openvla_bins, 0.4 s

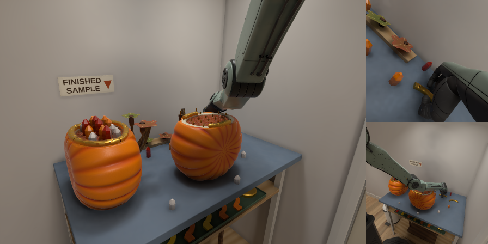R 63 84 1070, 1 90 44, -68 -32 66, 14, tips 22 33 128, 23 79 131, 8 53 90, -14 48 80. Base. Camera 414, 2 -95 -31

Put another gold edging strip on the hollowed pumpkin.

128 128 128 128 128 128 12 128 132 128 129 122 128 128 128 128 128 128 128 128 128 128
